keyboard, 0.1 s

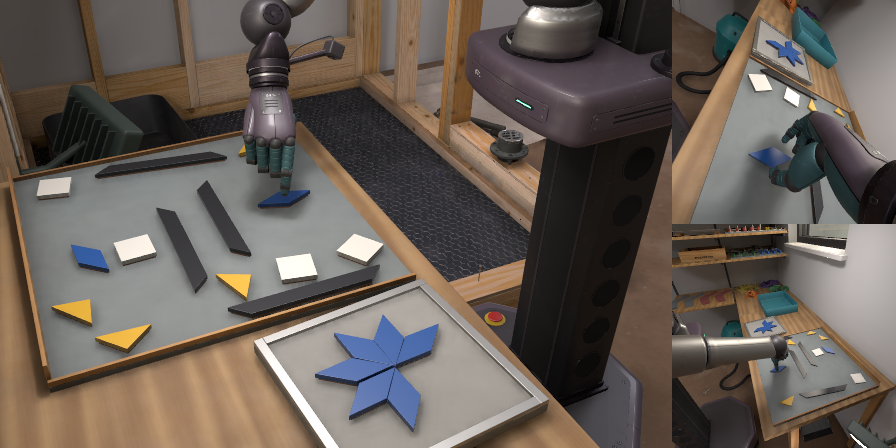R -81 596 997, 0 100 0, 9 0 -100, 27, tips 15 17 124, 15 76 126, 6 43 74, -10 40 66, -21 39 59. Base. Camera 650, 0 57 83, 100 0 0

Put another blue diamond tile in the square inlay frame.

> f3
